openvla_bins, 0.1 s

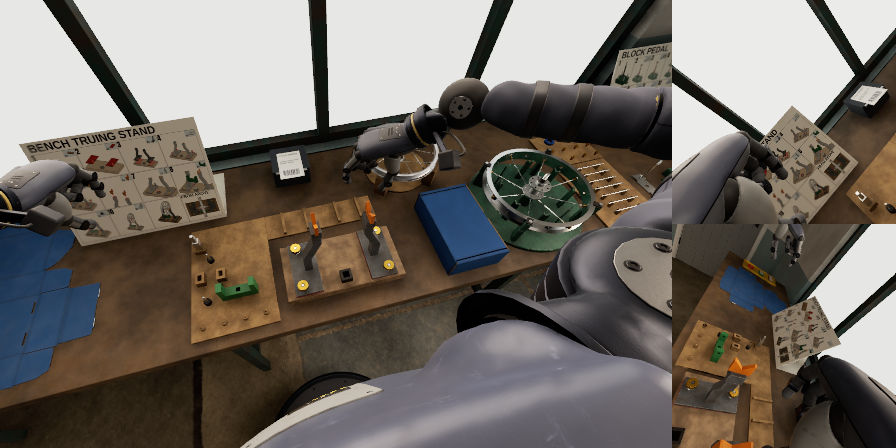R 59 -84 596, -16 54 83, -98 -19 -6, 35, tips 15 12 125, 15 81 125, 6 43 74, -10 40 66, -21 39 60. L -406 -29 497, -8 35 93, -2 94 -35, 25, tips 15 -19 124, 15 -74 125, 6 -43 74, -10 -40 66, -21 -39 59. Base. Head -27 57. Camera 774, 0 -55 -84

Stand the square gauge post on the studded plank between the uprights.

123 121 126 130 138 145 92 128 128 128 128 128 128 128 128 128 128 128 128 128 128 128 130 117 142 129 132 147 59 128 128 128 128 128 128 128 128 128 128 128 128 128 128 128 128 128 128 128 128
